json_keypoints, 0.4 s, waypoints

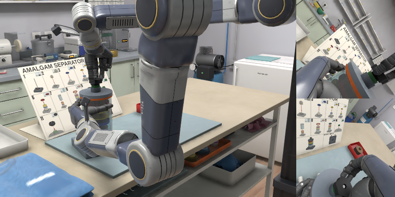R 606 -33 260, 0 0 -100, 52 -85 0, 35, tips 16 21 125, 24 71 125, 6 71 126, -10 43 56, -22 41 51. L 600 -14 179, 34 -93 11, -94 -34 0, 96, tips 15 15 122, 21 -102 125, 4 -109 124, -12 -110 120, -28 -106 101. Base. Camera -280 663 515, 65 -70 -28, -73 -68 0
{"right": {"points": [605.9, -32.7, 379.8, 591.2, -8.9, 259.9, 620.1, -56.1, 259.8], "thumb": [16.1, 20.7, 124.5], "index": [24.0, 71.3, 125.4], "middle": [6.1, 70.9, 125.5], "ring": [-10.1, 43.2, 55.8], "little": [-21.7, 41.4, 50.7]}, "left": {"points": [559.0, 97.7, 166.5, 545.7, -34.3, 179.6, 654.6, 5.6, 179.1], "thumb": [14.9, 15.1, 121.6], "index": [20.7, -102.3, 125.3], "middle": [3.6, -109.4, 123.6], "ring": [-12.4, -109.6, 120.1], "little": [-28.3, -106.3, 100.9]}, "base": [0.0, 0.0, 0.000]}

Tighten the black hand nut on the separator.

{"right": {"points": [606.4, -33.9, 380.0, 573.7, -28.5, 260.2, 638.3, -38.8, 259.9], "thumb": [15.5, 15.0, 124.6], "index": [24.1, 77.2, 125.4], "middle": [6.1, 77.3, 125.6], "ring": [-10.2, 42.3, 57.7], "little": [-21.4, 41.4, 51.7]}, "left": {"points": [558.7, 96.8, 166.7, 545.2, -35.2, 179.6, 654.2, 4.6, 179.2], "thumb": [14.9, 9.2, 124.1], "index": [20.7, -104.0, 124.7], "middle": [3.7, -101.1, 125.2], "ring": [-12.4, -101.7, 121.2], "little": [-28.4, -102.6, 103.1]}, "base": [0.0, -0.1, 0.000]}
